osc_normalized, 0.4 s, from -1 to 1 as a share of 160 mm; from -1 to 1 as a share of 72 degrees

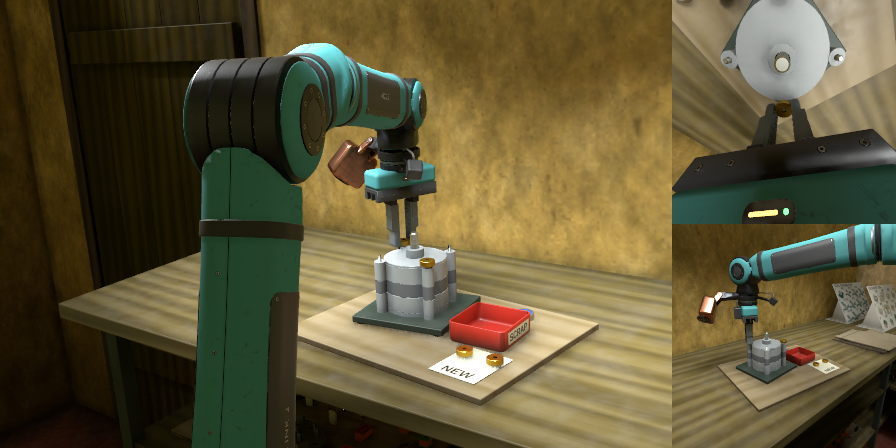R 763 180 125, 0 0 -100, -85 53 0, 20. Camera -375 -445 509, 80 54 -26, 54 -84 -7

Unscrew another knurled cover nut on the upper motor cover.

[-0.001, -0.001, 0.007, 0.001, 0.001, 0.661, 1.00]
